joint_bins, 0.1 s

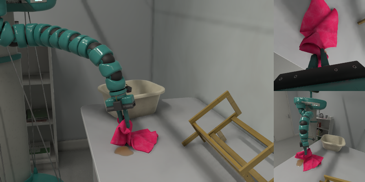R joints -61 31 35 -3 0 -22 62, 769 -76 88, 24 3 -97, 92 30 24, 10. Torso joints 639. Camera 1443 -1121 612, -49 82 -29, 86 51 1

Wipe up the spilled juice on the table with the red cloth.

134 128 126 125 132 132 125 13 128
